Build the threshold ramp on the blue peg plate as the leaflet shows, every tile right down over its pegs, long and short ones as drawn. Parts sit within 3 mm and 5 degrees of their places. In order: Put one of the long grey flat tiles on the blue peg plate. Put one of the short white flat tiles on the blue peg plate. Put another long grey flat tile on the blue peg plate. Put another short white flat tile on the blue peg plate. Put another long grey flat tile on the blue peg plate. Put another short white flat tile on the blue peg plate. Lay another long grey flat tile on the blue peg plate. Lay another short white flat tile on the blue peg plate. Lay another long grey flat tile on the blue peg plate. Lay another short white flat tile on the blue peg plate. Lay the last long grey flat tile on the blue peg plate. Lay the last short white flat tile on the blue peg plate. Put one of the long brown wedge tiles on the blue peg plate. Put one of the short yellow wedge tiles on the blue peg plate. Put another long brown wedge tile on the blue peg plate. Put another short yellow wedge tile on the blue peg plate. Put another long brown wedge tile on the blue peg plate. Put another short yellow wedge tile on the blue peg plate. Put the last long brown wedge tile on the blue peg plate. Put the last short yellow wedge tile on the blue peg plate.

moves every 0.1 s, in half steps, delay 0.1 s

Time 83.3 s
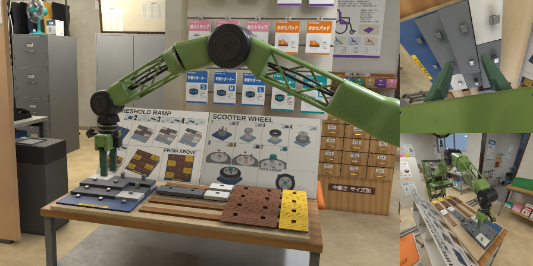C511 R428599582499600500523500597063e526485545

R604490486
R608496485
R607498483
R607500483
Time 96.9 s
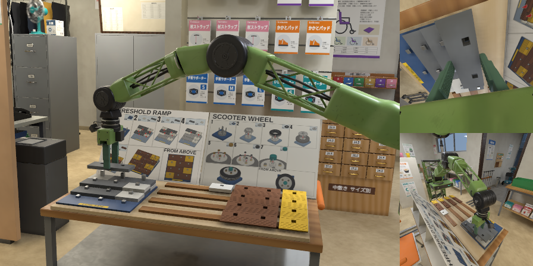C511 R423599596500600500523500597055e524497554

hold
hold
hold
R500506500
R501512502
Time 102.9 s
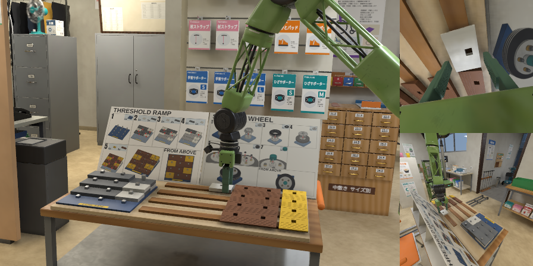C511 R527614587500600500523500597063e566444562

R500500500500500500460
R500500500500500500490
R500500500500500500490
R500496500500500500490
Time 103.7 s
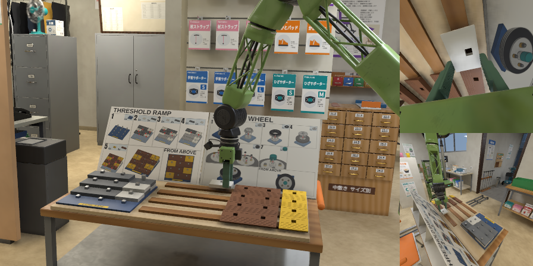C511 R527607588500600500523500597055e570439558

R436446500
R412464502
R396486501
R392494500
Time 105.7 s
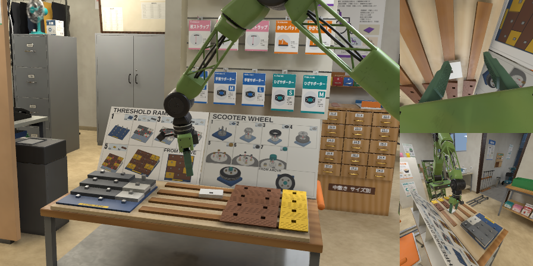C511 R495597585517597518483485597086e552448543

R519504492513470484500
R519504492513470484500
R521504494512470483500
R519506492512470483500
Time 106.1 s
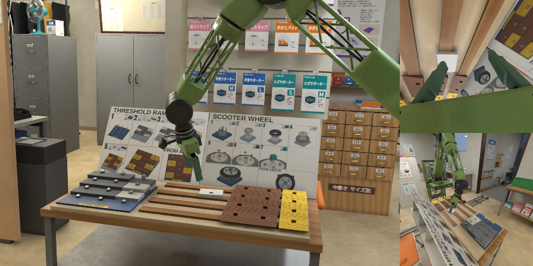C511 R499598583523592532458480588091e550448537

R517506492512470483500
R518504493512470483500
R518506493512470486500
R519508492512470486500
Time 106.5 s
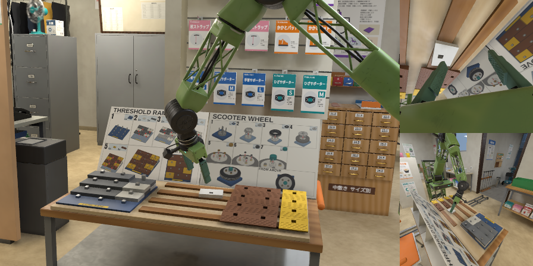C511 R503599582525586545436480574091e547449532

R517506492512468483500
R514508492512468483500
R517508492513470484500
R517510492513470484500
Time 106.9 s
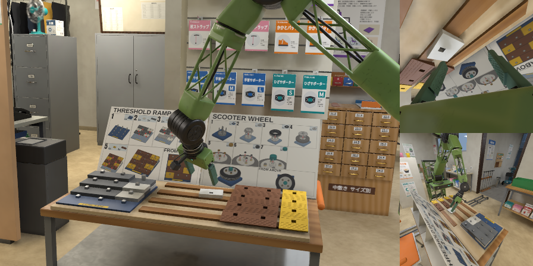C511 R507601580522578558418483554091e545450527

R514512492512470483500
R514512492512470483500
R515510493513470484500
R515510490512470486500
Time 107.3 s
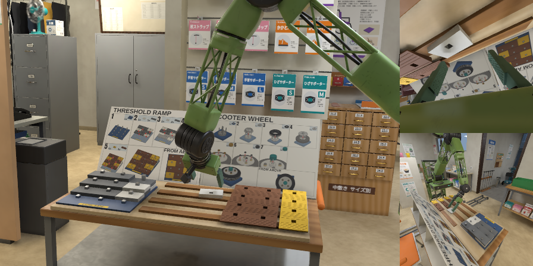C511 R510604578516569570406490532091e541452523

R512512490510470484500
R509510492510476487500
R508508494508484491500
R505504496503492495500
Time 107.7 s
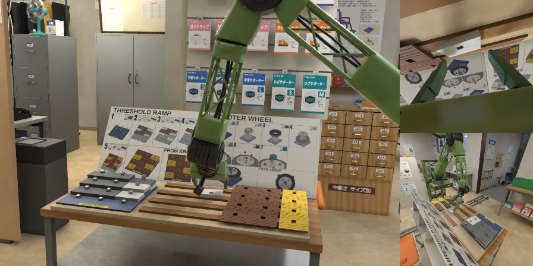C511 R513606576508562578401499512091e538455520

hold
hold
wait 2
R500510500
R500518500
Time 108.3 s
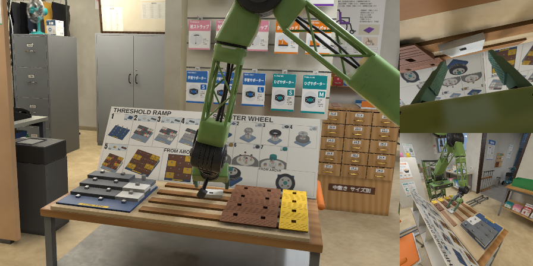C511 R513606576508562578400500510091e538456520

R500522500
R500518500
R500514500
hold
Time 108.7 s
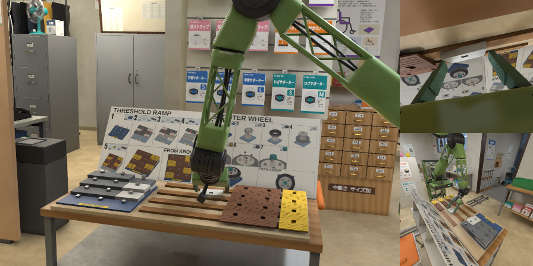C511 R513611576508562578400500510091e535459521

R500502500
R500502500500500500460
R500500500500500500460
R500498500500500500460
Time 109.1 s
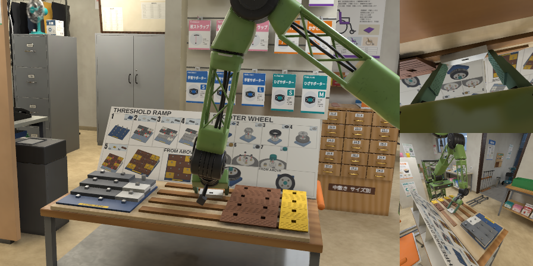C511 R513611576508562578400500510084e535460521

R500500500500500500460
R500500500500500500490
R500500500500500500490
R500500500500500500490
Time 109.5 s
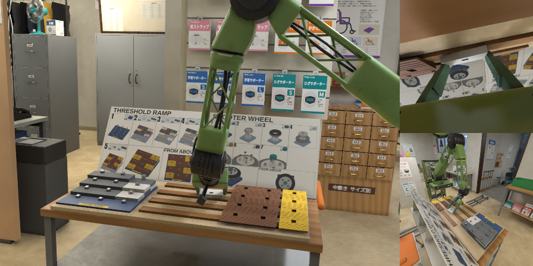C511 R513611576508562578400500510078e535460521

R500496500
R500492500
R496488498494500502500
R488488494484500503500
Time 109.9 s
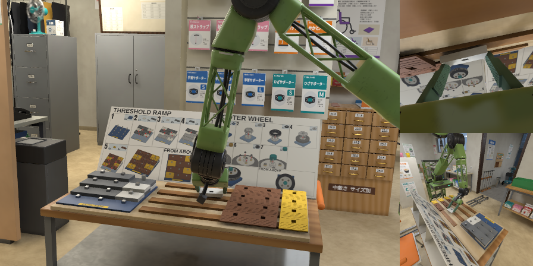C511 R513610576507563577400500510078e536458521

R482488491474502503500
R476490489467502506500
R474490487462502507500
R473488486462502507500
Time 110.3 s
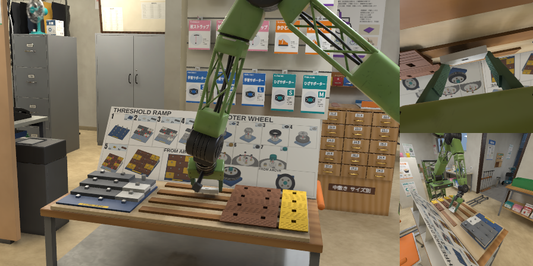C511 R508607573506579561401498511078e545449524

R472492484464502506500
R473494486464502506500
R477494488467502506500
R478494489471502505500
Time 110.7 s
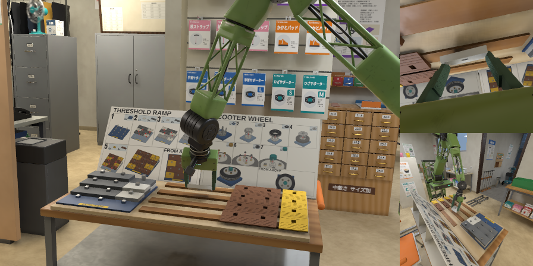C511 R502606570503593538401497514078e551444530

R480496488473502504500
R480498491473502504500
R482498491473502504500
R481498489473502504500
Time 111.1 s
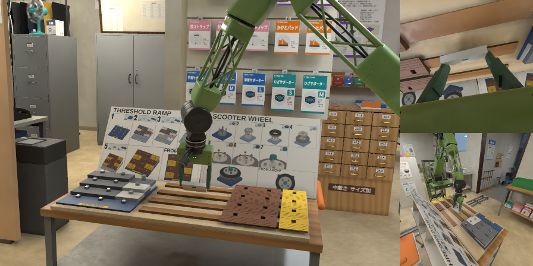C511 R498605568500598518401497516078e553444535

R481500489473502504500
R481500489474502506500
R480502488471502505500
R479502486468502505500
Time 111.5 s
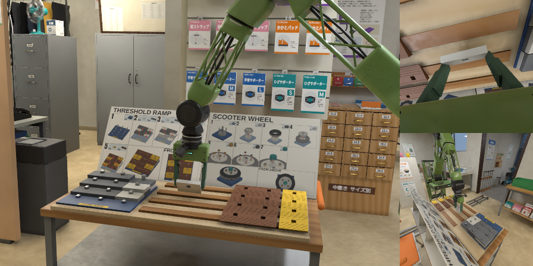C511 R493605565497600498402497518078e554445541

R475504484465502505500
R475504482464502506500
R473506483461502506500
R471504483461502506500
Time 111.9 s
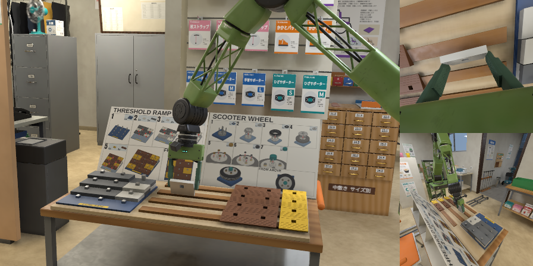C511 R487605562492596472402498520078e553451550

R472506481461502506500
R474508480462504507500
R476508483464504506500
R482506487471502505500
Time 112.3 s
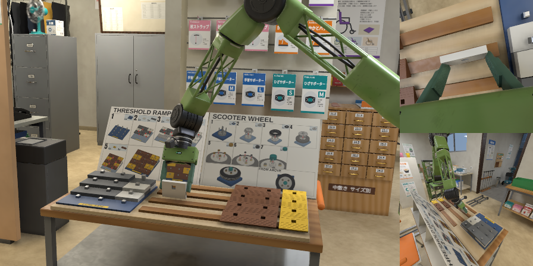C511 R481607558487584448403499523078e549460558

R487506490480500503500
hold
hold
hold
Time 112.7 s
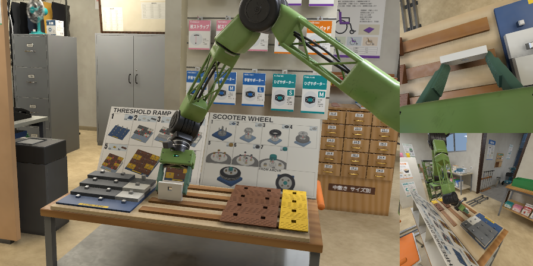C511 R480607557486579440403500523078e547464561

hold
hold
R500504500497502500500
R500508500
R500508500
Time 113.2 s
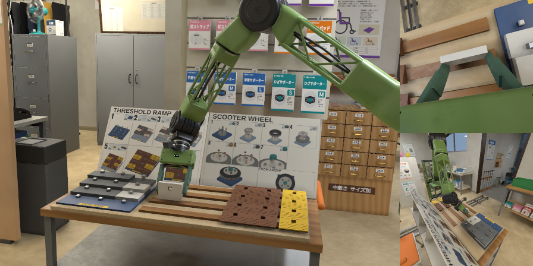C511 R480608557485579440403500524078e547465562

R502502499500500500515
R500500500
hold
hold
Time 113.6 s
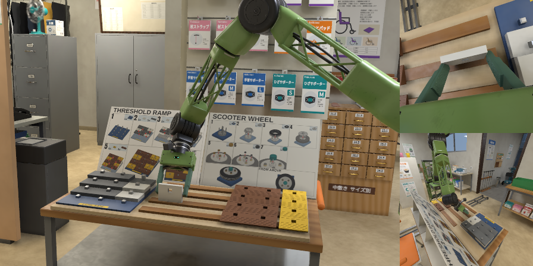C511 R480609557485578440403500524092e547465562

R500500500502500499500
R500502500509500498500
R500502500515500496500
R499500498523500494500
